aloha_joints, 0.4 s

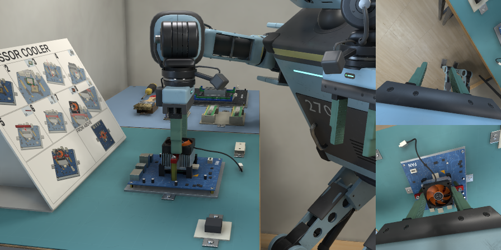R joints 134 6 -90 72 99 -93 -78, 561 17 77, 0 1 -100, 57 82 1, 59. L joints 151 68 -92 124 111 -103 59, 401 314 143, 0 0 -100, 1 -100 0, 54. Torso joints 291. Base. Camera 912 748 348, -43 -86 -28, -89 45 1
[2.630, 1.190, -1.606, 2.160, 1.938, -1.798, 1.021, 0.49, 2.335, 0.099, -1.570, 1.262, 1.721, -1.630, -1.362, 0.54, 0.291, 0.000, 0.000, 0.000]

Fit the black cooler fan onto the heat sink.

[2.629, 1.191, -1.606, 2.160, 1.937, -1.797, 1.020, 0.49, 2.334, 0.099, -1.565, 1.255, 1.728, -1.636, -1.369, 0.64, 0.291, 0.000, 0.000, 0.000]
